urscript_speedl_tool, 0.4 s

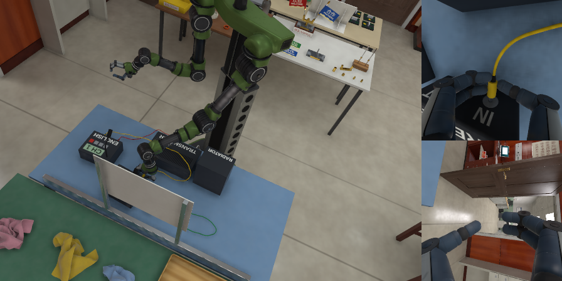R -390 1344 1488, -95 26 -17, -26 -96 -4, 32, tips 0 -25 129, 12 24 131, -12 24 131. L -132 1602 947, -32 94 13, 83 34 -45, 10, tips 0 16 130, 12 -8 131, -12 -13 130. Base. Camera 1631, 13 78 61, 99 -16 0

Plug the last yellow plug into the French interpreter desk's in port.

speedl(in_tool([-0.002, 0.000, -0.001, 0.00, 0.00, 0.00]), a=5) # right
rq_move(190) # right
set_thumb([0.000, 0.000, 0.000]) # right
set_index([0.000, 0.000, 0.000]) # right
set_middle([0.000, 0.000, 0.000]) # right
speedl(in_tool([-0.046, 0.000, 0.000, 0.00, 0.00, 0.00]), a=5) # left
rq_move(255) # left
set_thumb([0.000, -0.013, -0.008]) # left
set_index([0.000, 0.010, -0.005]) # left
set_middle([0.000, 0.009, -0.005]) # left
set_base([-0.001, 0.000, 0.000])
